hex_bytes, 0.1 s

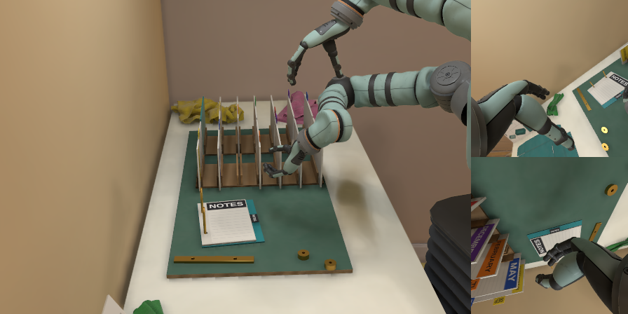R 69 635 1291, -69 18 70, -27 84 -48, 26, tips 13 20 104, 20 59 105, 6 59 105. L 148 356 1088, 0 100 0, 97 0 23, 81, tips 13 10 103, 18 -89 104, 3 -90 105. Base. Camera 800, -1 44 90, 100 3 0

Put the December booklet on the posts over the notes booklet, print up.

80179F82381088F8ADAC8800800800800800800800800800800800800800800800000800800800800800800800800800800800800
